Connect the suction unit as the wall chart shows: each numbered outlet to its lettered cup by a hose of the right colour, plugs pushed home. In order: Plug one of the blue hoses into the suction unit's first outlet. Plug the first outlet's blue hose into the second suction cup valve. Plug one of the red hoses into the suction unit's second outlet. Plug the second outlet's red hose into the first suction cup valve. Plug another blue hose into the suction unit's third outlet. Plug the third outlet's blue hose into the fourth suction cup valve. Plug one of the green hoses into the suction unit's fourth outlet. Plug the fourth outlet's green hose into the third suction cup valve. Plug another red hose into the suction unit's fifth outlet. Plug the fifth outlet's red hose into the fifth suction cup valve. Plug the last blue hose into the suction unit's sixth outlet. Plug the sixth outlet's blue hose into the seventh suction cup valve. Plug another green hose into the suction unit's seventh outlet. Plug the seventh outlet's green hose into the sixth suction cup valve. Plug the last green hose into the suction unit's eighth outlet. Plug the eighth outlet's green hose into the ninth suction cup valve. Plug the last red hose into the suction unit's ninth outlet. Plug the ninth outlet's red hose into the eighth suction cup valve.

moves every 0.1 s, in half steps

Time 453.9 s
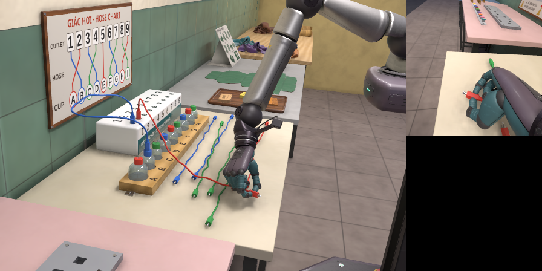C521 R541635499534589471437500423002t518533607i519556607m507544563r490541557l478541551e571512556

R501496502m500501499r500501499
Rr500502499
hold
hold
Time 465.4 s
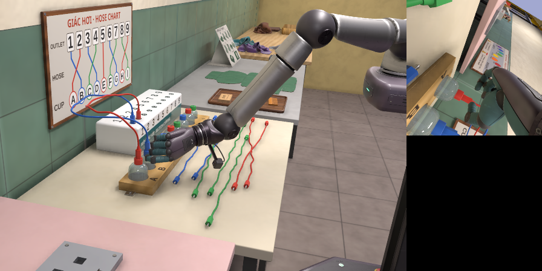C521 R471615517406524526474503403017t517525607i517569608m507544568r490542560l477541553e575528531

R644480469490524498500m500500506r500498505l501499503
R653482479487530498500i500498500m500499505r500500503
R646488520483538496500m500499504r500501503l501500502
R627492568482546494500r500500502l500500502
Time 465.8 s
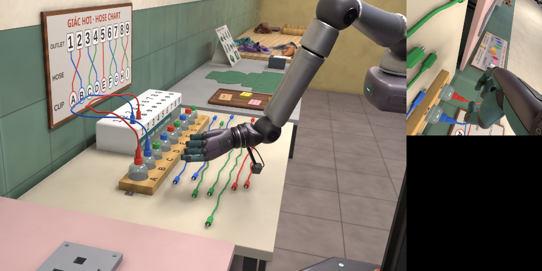C521 R496613516413529540457496410015t517526607i517568608m507543573r490541564l479540557e583515521

R596496615484548493500r500500502
R566500641485546492500r500499501l500500502
R542504659486544493500
R524504664486542493500
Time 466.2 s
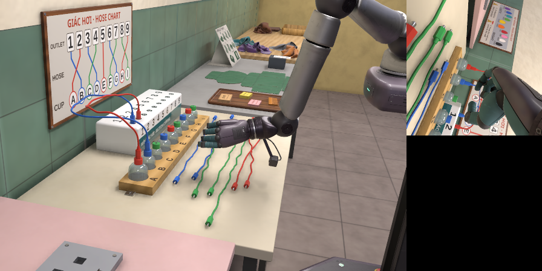C521 R508614541428537558435491425014t517526607i517567608m507543574r490540566l478540559e583509524

R518506666488542492500
R516506666489542491500l501499501
R514506664488542489500
R513506666488540489500
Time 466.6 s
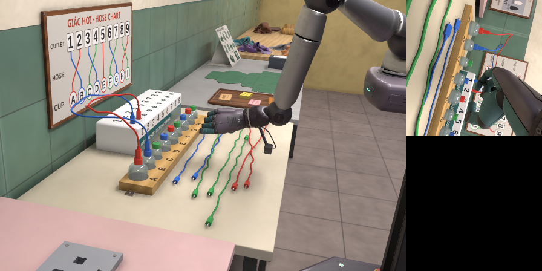C521 R511615570446545571418490444014t517526607i517567608m507543574r490540566l479539560e578507536

R513506666488542489500
R514508667489542491500
R516508666489542491500e482492584
R516508666489540491500
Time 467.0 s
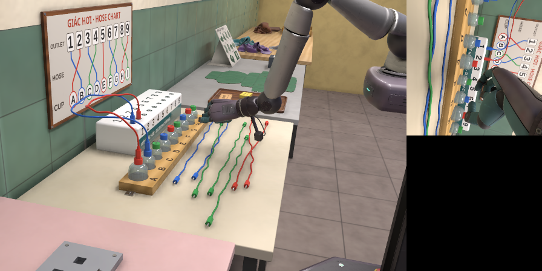C521 R514617599468553579406493467014t517526607i517567608m507543574r490540566l479539560e574505549

R516508666488540492500
R516508666489540493500
R518510666489538493500
R518510666489536493500
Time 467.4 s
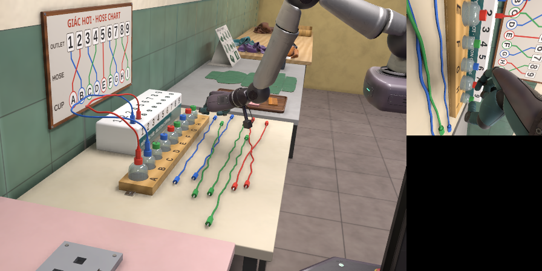C521 R517619628490559580401496490014t517526607i517567608m507543574r490540566l479539560e572506564

R520510667489534496500
R518510666489534496500e499524591
R518508659490532498500
R516508647490530498500
